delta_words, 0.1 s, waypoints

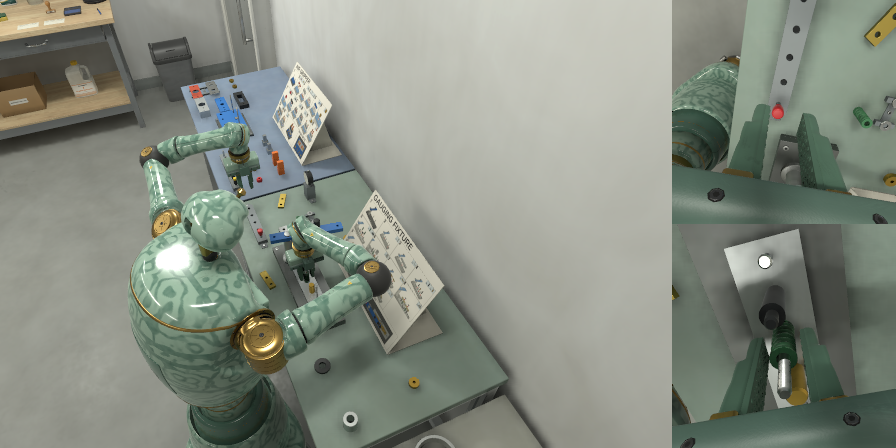R -115 1181 930, 0 100 1, 92 0 39, 27. L -329 1040 1213, 0 100 -1, 92 0 39, 24. Base. Camera 1252, -1 71 70, 100 2 0

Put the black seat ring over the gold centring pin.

R up 50 tipnear 1 close 1 L right 0 tipaway 0 B500500500
